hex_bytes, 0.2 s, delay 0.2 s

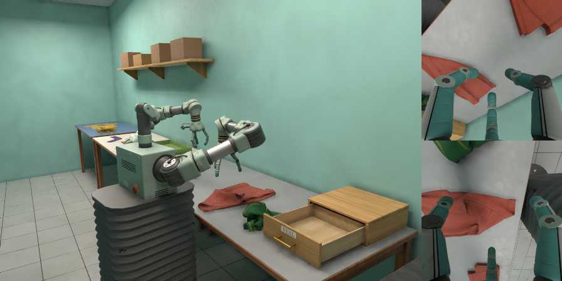R 59 471 1561, 0 100 0, -100 0 -2, 142, tips 0 -82 146, 70 40 147, -70 40 147. L -82 402 1908, 10 99 10, -42 -5 91, 55, tips 0 36 147, 31 -18 147, -31 -17 147. Base. Camera 691, 0 20 98, 100 3 0

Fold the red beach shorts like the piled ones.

8767DA7E480180287604480083280F7DD7F280E8277E78127A06CC83382483290C9C0800800800800800800800800800800800800
